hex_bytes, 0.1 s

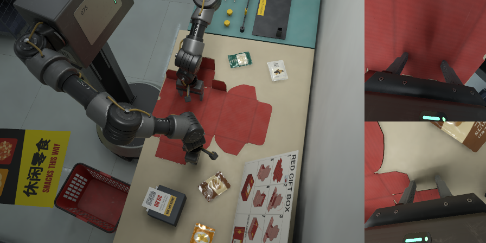R -59 1268 390, 1 100 0, -30 0 -95, 50. L -75 1273 676, 0 100 0, -95 0 30, 84. Base. Camera 1288, -8 91 40, 100 9 0

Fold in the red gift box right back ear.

8037E08188008008008C58008008008008008003B2800800800
